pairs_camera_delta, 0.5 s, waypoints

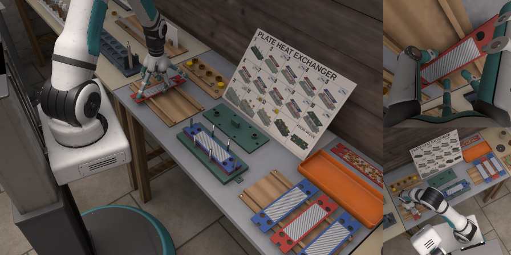R -135 -176 1361, -2 71 71, -61 -57 55, 68, tips 0 -42 147, 113 -37 129, 24 34 147, -25 34 147, -113 -36 129. Base. Camera 886, 2 -70 -71

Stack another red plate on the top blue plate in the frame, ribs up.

position x=+0 y=+9 z=+10 rotation rx=+0.2 ry=+0.1 rz=+0.0 grip=-1 thumb thumb_x=+0 thumb_y=+1 thumb_z=+0 index index_x=+0 index_y=+0 index_z=-1 middle middle_x=+0 middle_y=-1 middle_z=+0 ring ring_x=+0 ring_y=+0 ring_z=+0 little little_x=+0 little_y=+0 little_z=+0 | base forward=+0 left=+0 turn_left=+0.0
